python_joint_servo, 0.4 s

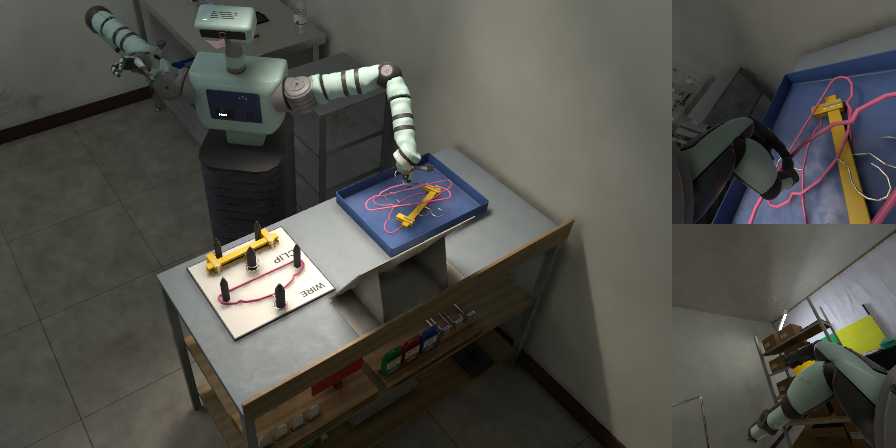R joints 25 133 24 140 -164 66 -23, 406 -177 1411, 80 60 -6, 54 -67 51, 81, tips 13 -10 103, 18 89 104, 3 90 105. L joints 83 120 -115 97 -111 102 -35, 183 633 924, 11 10 -99, 98 14 13, 0, tips 15 -32 90, 16 -43 92, 5 -37 53. Torso joints 251. Base. Camera 1881 590 2349, -71 -9 -69, -14 99 2
right.servo_j([0.438, 2.324, 0.420, 2.447, -2.861, 1.153, -0.405])
right.gripper.move(0.081)
right.move_thumb(0.013, -0.010, 0.103)
right.move_index(0.018, 0.089, 0.104)
right.move_middle(0.003, 0.090, 0.105)
left.servo_j([1.455, 2.092, -2.001, 1.701, -1.932, 1.781, -0.604])
left.gripper.move(0.000)
left.move_thumb(0.015, -0.032, 0.090)
left.move_index(0.016, -0.043, 0.092)
left.move_middle(0.005, -0.037, 0.053)
torso.move(0.251)
base.move(0.000, 0.000, 0.000)

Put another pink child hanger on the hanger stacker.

left.servo_j([1.448, 2.038, -1.848, 1.849, -2.112, 1.914, -0.738])
left.move_thumb(0.016, -0.037, 0.088)
left.move_index(0.017, -0.039, 0.089)
left.move_middle(0.005, -0.037, 0.054)
